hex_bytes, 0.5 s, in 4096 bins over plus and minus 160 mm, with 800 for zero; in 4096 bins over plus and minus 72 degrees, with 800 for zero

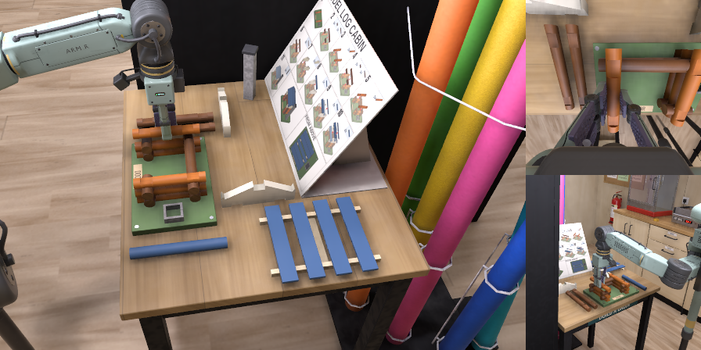R -182 686 780, 0 100 1, 17 1 -98, 20. Base. Camera 773, 2 73 69, 100 -3 0

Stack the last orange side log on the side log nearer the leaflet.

7FD8028708007FF7F3FF6800800800
